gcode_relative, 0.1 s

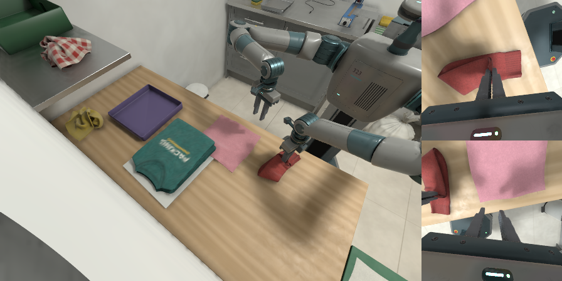R 468 -253 143, 0 0 -100, -10 -99 0, 38. L 490 -30 36, 0 0 -100, -99 11 0, 5. Base. Camera 1041 104 839, -34 -45 -82, -79 62 -1

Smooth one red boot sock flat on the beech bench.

T2 G91 G1 X0.0 Y0.0 Z0.0 A-0.2 B-0.1 C0.1 S44.7
